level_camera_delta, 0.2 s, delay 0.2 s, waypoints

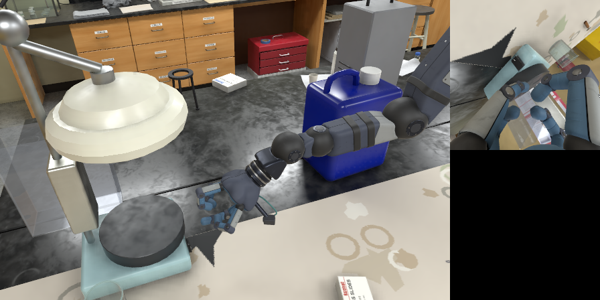R -70 577 550, -76 61 -23, -59 -79 -18, 8, tips 0 -1 146, 23 0 109, 0 23 108, -23 0 108. Base. Camera 1591, -2 57 82, 100 4 0

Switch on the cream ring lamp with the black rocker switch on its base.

R500543500501499499501t500500500i500500501m500500501r500500500 B500500500
